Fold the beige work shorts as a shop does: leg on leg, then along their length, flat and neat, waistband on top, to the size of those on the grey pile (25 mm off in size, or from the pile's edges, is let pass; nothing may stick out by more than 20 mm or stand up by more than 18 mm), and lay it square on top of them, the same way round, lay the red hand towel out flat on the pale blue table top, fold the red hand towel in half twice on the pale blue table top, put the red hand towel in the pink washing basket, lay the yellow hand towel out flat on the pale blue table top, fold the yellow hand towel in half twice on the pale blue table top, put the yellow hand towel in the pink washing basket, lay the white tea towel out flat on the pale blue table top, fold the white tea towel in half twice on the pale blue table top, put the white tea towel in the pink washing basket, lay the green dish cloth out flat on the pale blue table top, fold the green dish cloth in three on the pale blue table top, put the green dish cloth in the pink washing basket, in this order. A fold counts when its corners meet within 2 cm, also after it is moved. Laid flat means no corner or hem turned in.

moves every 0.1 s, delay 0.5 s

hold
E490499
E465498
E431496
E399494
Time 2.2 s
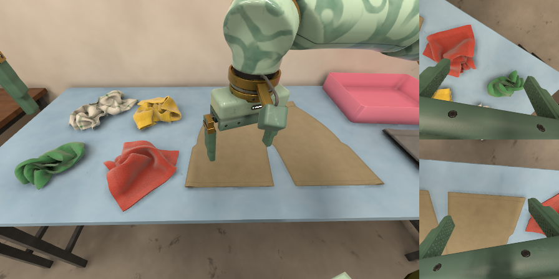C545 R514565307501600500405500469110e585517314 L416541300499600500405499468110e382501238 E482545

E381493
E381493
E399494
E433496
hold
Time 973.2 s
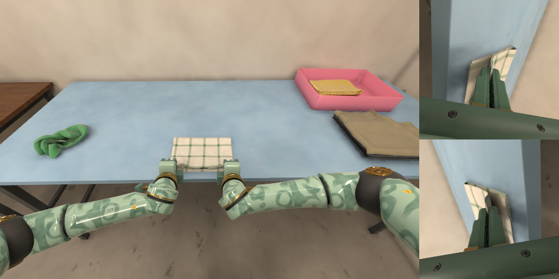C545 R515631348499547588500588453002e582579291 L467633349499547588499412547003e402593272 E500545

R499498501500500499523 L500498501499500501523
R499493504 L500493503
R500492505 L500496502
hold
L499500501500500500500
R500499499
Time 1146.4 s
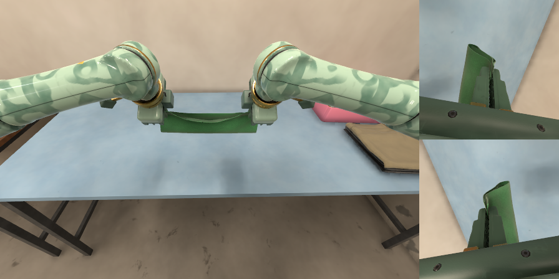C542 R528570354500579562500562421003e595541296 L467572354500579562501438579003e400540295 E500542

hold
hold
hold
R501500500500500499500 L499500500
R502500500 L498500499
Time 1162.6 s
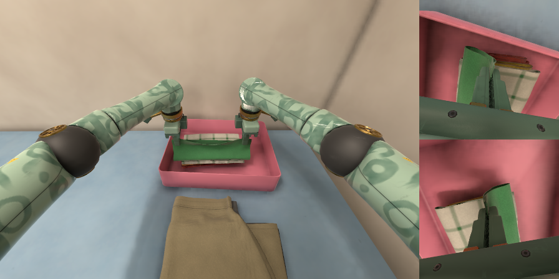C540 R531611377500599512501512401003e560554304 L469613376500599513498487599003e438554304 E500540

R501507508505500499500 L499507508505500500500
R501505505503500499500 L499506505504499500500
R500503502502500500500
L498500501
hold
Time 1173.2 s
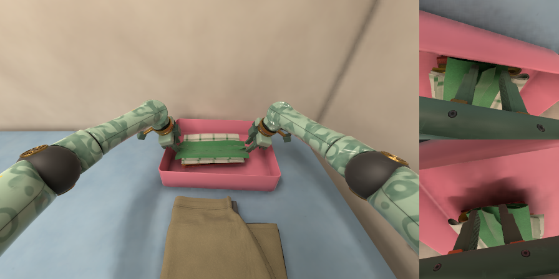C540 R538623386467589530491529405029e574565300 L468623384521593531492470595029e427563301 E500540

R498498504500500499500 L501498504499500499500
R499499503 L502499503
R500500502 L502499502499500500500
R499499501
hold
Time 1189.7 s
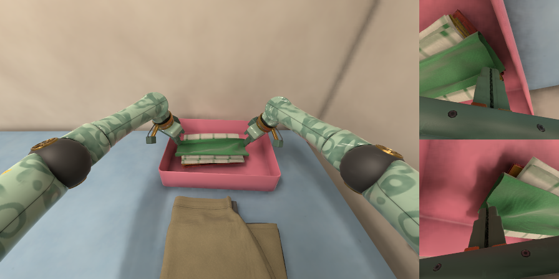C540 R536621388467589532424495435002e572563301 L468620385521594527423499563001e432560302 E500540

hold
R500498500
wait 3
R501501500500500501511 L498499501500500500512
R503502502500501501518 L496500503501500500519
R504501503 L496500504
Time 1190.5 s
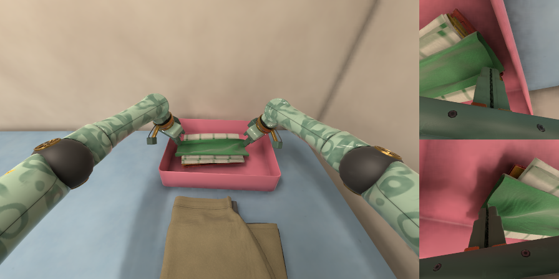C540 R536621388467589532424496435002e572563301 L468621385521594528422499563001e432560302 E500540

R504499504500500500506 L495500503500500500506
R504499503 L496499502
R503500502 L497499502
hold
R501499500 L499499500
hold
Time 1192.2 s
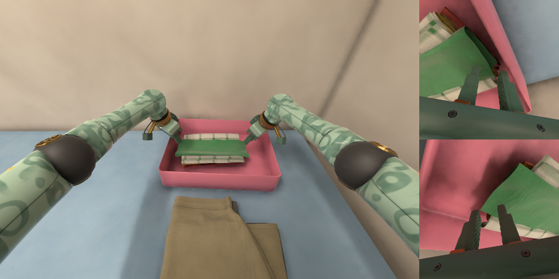C540 R539617390467589532431501428026e570560302 L466617387521594528431494572026e433557303 E500540

R496493498505485494500 L504493498503515505500
R497494497505485494500 L504494498503515506500
R497495498504486495500 L505494498503515506500
R496496498504486495500 L504495498503515506500
R496496498504486495500e500495501 L504497498503515505500
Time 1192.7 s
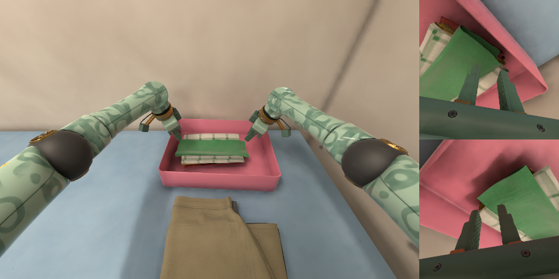C540 R537612389468590531453514413026e572559302 L468611387519594527455484588026e433555303 E500540

R497498498504488495500 L504498499502512504500
R498498498503492497500 L503499499502508503500
R499500498501496499500 L502499499501504502500
hold
hold
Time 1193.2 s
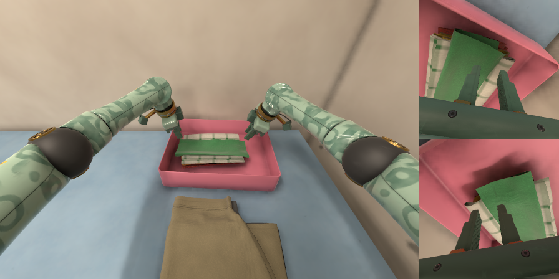C540 R535610388470590530481525405026e572558302 L470609386517595528483475595026e434555303 E500540

R499499500500500500500
hold
hold
L501501499500500500497
L503504497500501501491
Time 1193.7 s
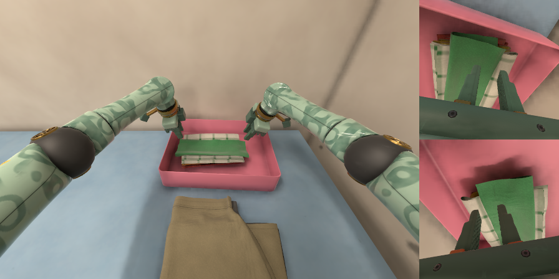C540 R535610388470590530491529405026e573558302 L471608386516595528494473596026e434554303 E500540

L505507496499501502500
L507509495499500502494
L507510495499500502500
L506511495499500503497
L505511495499500503500
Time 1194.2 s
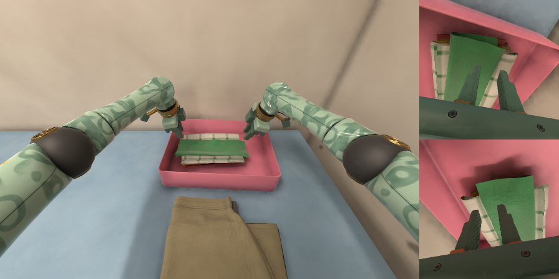C540 R534610388470591530491529405026e572558302 L472609385516595528494473596017e435555303 E500540

L505511496499500503500
L504511497499500502500
L505511497499500502493
L504512497499500502500
L503512497499500502500
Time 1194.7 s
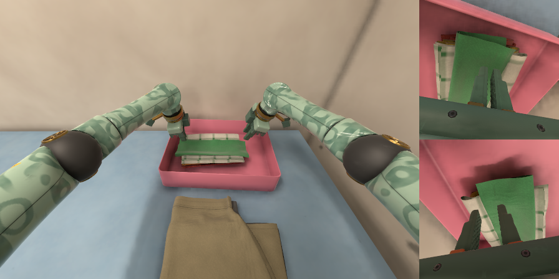C540 R534610388470591530491529405026e572558302 L475614383512596526496475597007e439557303 E500540

L502510498
L502507499499500501500
hold
hold
hold
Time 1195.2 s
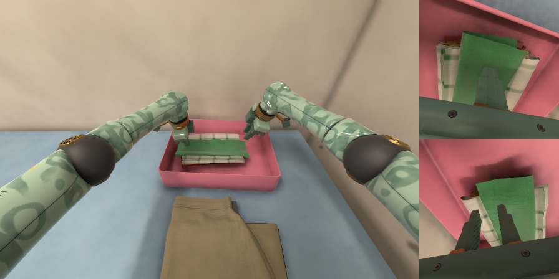C540 R534610388470591530491529405026e572558302 L477621382508597524497476597000e445559302 E500540

R500499499
hold
hold
hold
L500500499
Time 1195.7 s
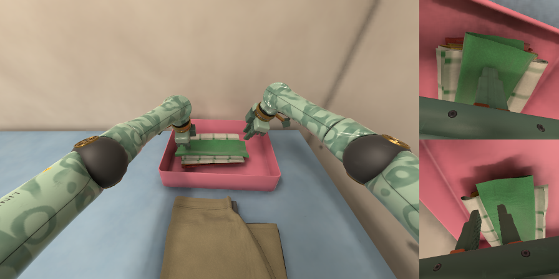C540 R534610388470590530491529405026e572558302 L478623382507597523497478597000e449559302 E500540

hold
L500501499
hold
L500501499
L500501499
L499500498
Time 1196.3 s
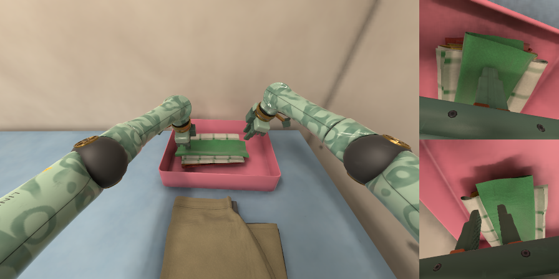C540 R535609388470591530491529405026e572558302 L478624382507597523497477597000e449559302 E500540

L499499496
L498500495
L498500495e486500501
L499500496
L499499496
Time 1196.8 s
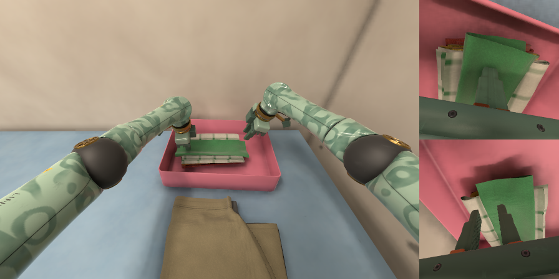C540 R535609388470591530491529405026e572558302 L478624381507597523497477597000e448559302 E500540

hold
hold
hold
hold
hold
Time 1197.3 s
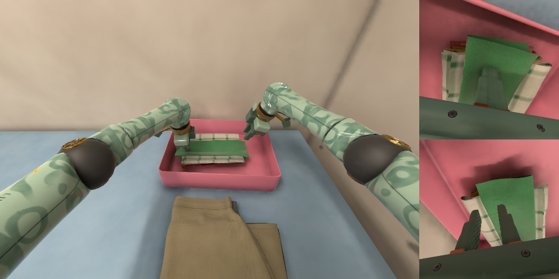C540 R535609388470590530491529405026e572558302 L477625379507597523497477597000e442560302 E500540

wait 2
L499499499
hold
L498499498
L498499497500499501500
L498499497
L499499498
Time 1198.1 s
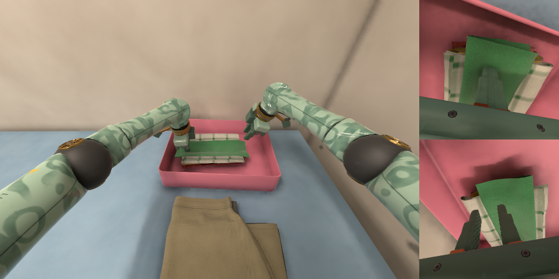C540 R534610388470591530491529405026e572558302 L477624379507597523497478597000e441560302 E500540

hold
hold
hold
L499495499500500499500
L499491499
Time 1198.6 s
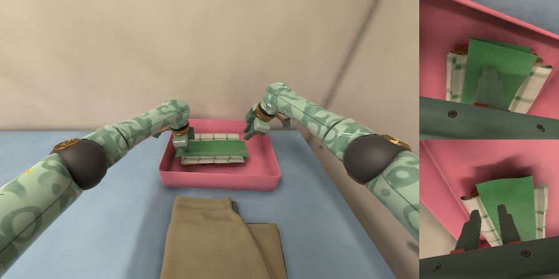C540 R534610388470590530491529405026e572558302 L476624378506597523497478597000e439561302 E500540

L499490499500501498500
L500491499
L500494499
hold
hold
hold
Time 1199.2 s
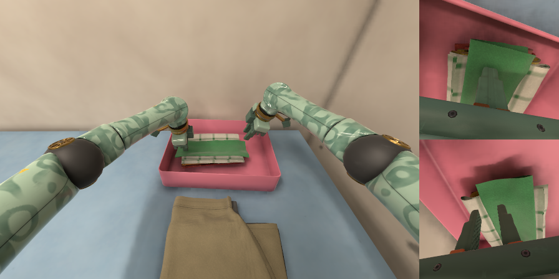C540 R535610388470590530491529405026e572558302 L476622378508597523497478597000e436560302 E500540

L498499502501500499500
L497498505502500498500
L494497507503499497500
L493496509503499496500
L492496510504499496500
L492496511504499496500
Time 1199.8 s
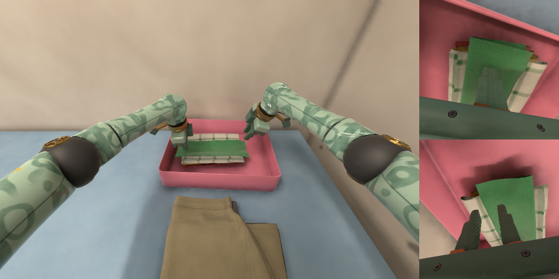C540 R534610388470591530491529405026e572558302 L476620378509597523497477597000e435559302 E500540

L492496511504499496500
L493495510504500496500
L494496508503500497500
L495497506502499498500
hold
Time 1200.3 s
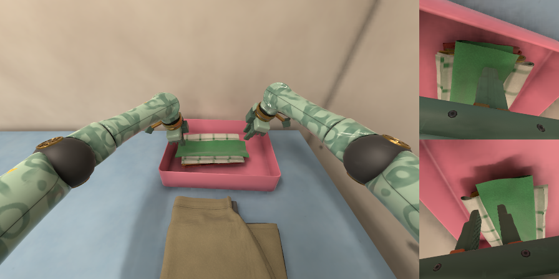C540 R534610388470590530491529405026e572558302 L473619382514595528494473596000e433559302 E500540

L499499500501500499500
hold
hold
hold
hold
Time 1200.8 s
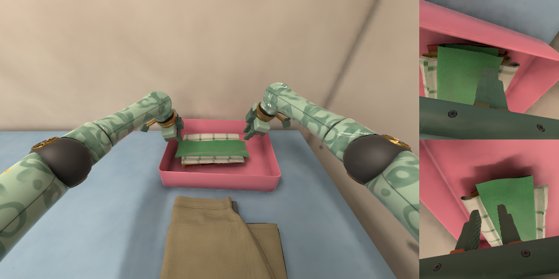C540 R535610388470591530491529405026e572558302 L470617387519593533491468594000e432559302 E500540

L504499500501500501500
L508500500502500501500
L512500501503499502500
L513502501503499502500
L513502501504499502500
L512504501504500503500
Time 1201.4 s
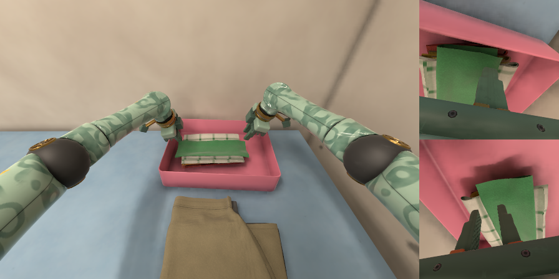C540 R535610388470591530491529405026e572558302 L469617387519592533491468594000e431560302 E500540

L509504500504500503500
L507505500504499502500
L505508500503499502500
L505510500
L503510500501500501500
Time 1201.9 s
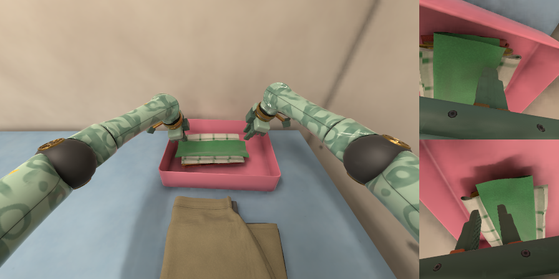C540 R534610388470591530491529405026e572558302 L476618388516591539492462592000e435561302 E500540

L501507499501500501500
L500504499
hold
hold
hold
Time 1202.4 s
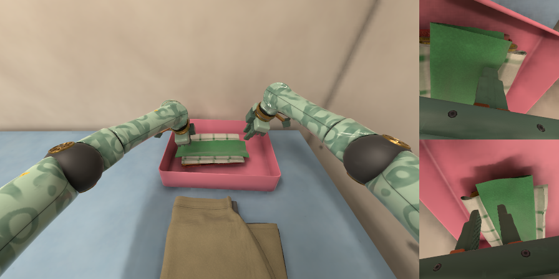C540 R534610388470591530491529405026e572558302 L479623388512589543492458590000e437563302 E500540

L499499499
L498499498
L497499497
L497499496
L496499496
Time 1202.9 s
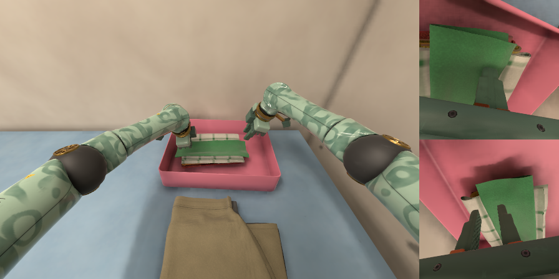C540 R534610388470591530491529405026e572558302 L479624388512589544493457590000e438563301 E500540

L496499495
L496499495
L496499496
L497500497
L498500498e496496501
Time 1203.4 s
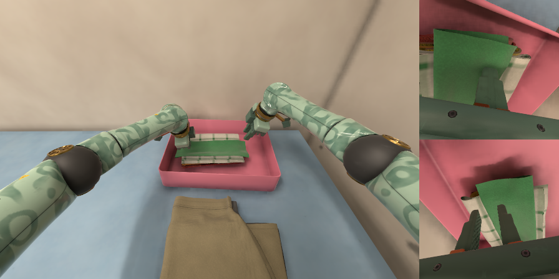C540 R535610388470591530491529405026e572558302 L478624387512589544493457590000e434564301 E500540

Le498496501
L500498499
hold
hold
hold
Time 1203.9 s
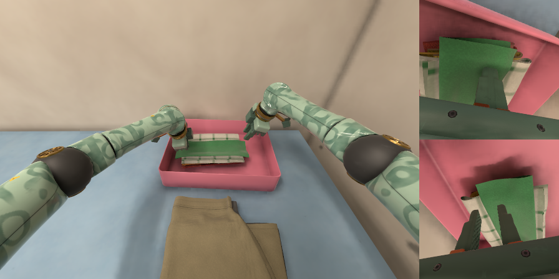C540 R534610388470591530491529405026e572558302 L476624385512589544493457590000e430564301 E500540

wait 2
L500500499
L500501499501499500500
L500502500
L499502499
L498501498
L496501497
L496500497
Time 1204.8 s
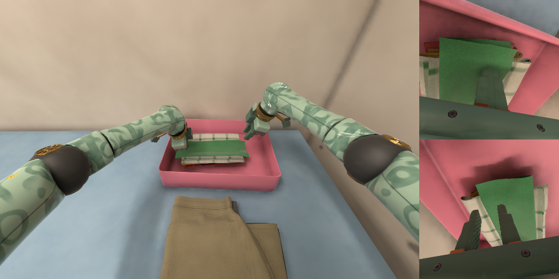C540 R535609388470591530491529405026e572558302 L476624385512589544493457590000e430563301 E500540

L497500497
hold
hold
L500499499
hold
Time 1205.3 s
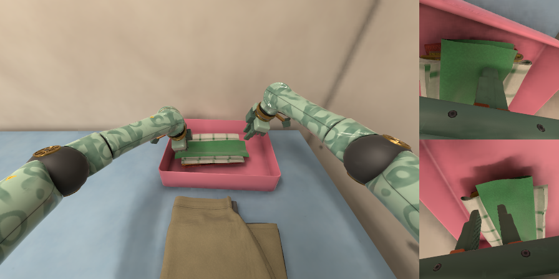C540 R535609388470590530491529405026e572558302 L475625384512589545492456590000e428564301 E500540

hold
L500495499
L500490499499501500500
L500487499498501500500
L499488499
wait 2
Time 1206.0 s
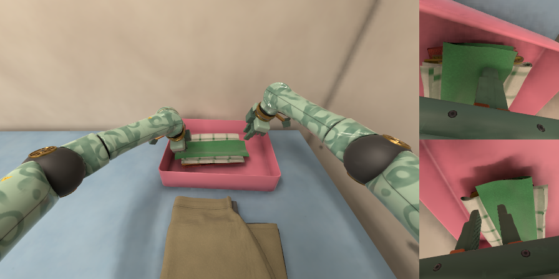C540 R535609388470591530491529405026e572558302 L475625384512589544492456590000e427564301 E500540

L500499500
hold
hold
hold
L499498499499500499510
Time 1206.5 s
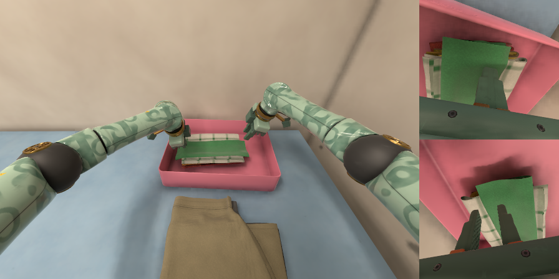C540 R535609388470591530491529405026e572558302 L475620384512590543493458590000e426562301 E500540

L497496500498501498509
L494493501497501497500
L492491501496501497505
L492491500495501497500
L493490500495501496504
L493490501495501496500
L492490501496501496503
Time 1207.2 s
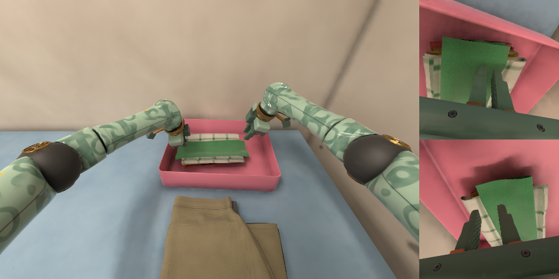C540 R534609388470590530491529405026e572558302 L474619384514590541493460591008e426561301 E500540

L494493500497501497500
L495495500497500498500
L498497499
hold
hold
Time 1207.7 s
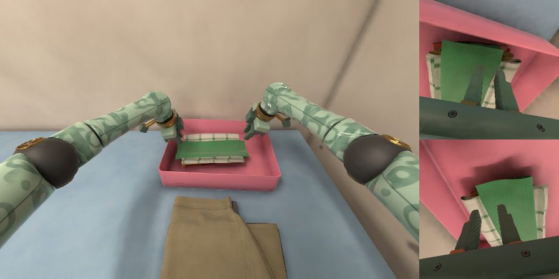C540 R535609388470591530491529405026e572558302 L470615385520592532492469595020e426558302 E500540

hold
hold
L502500501501500500497
L504500502503500501493
L506502503504499502500
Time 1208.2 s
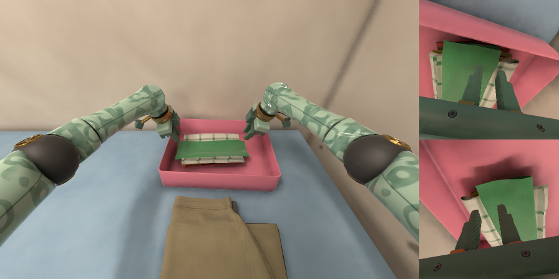C540 R535609388470591530491529405026e572558302 L468613385523593529491472596020e426558302 E500540

L507503504505499502496
L508505504505499502500
L507506504505499502500
L506507504506499502500
L504508504506499503492
L503509503506498503500
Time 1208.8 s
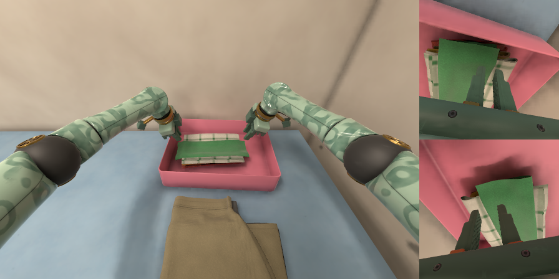C540 R535609388470591530491529405026e572558302 L470614386521592533491468594008e427558302 E500540

L503509503505499502500
L502512503505499502500
L502513503504499502500
L501511502504499501500
L500508501
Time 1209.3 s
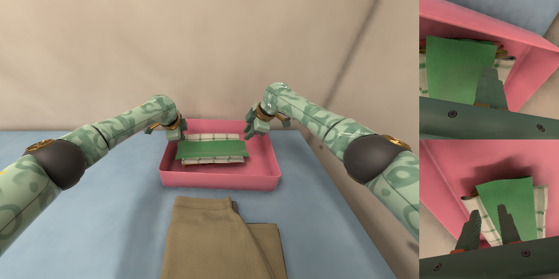C540 R535609388470591530491529405026e572558302 L473618388516589543491458590000e429560302 E500540

hold
L500501499
hold
hold
L500499500
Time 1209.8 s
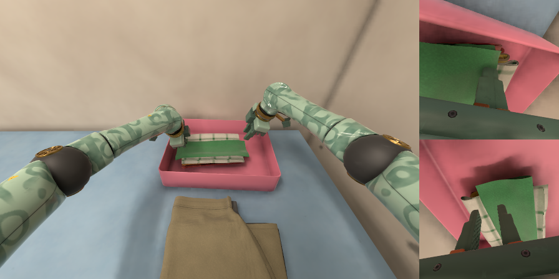C540 R534609388470591530491529405026e572558302 L474624390513586550491451587000e430564301 E500540

hold
L499499500
L497500499501500501500
L495500499
L495500499
L494500499
L495501499
L495501499
